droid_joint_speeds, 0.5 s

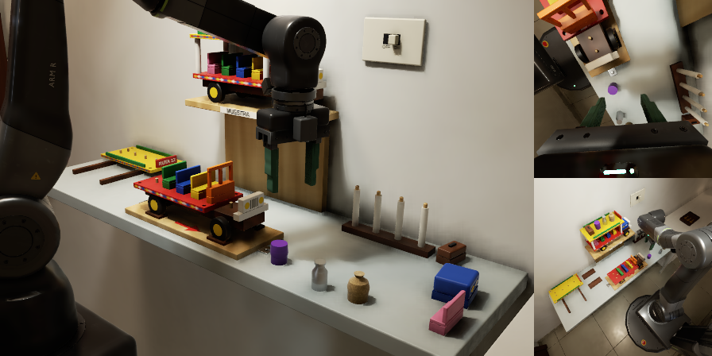R joints 22 20 91 0 69 -92, 427 -218 934, 0 0 -100, 94 -34 0, 63. Torso joints 334. Base. Camera -253 -732 1222, 73 61 -32, 64 -77 1

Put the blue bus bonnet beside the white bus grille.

[0.41, 0.42, -0.49, 0.01, 0.07, 0.57, 0.43, 0.000, 0.000, 0.000, 0.000]
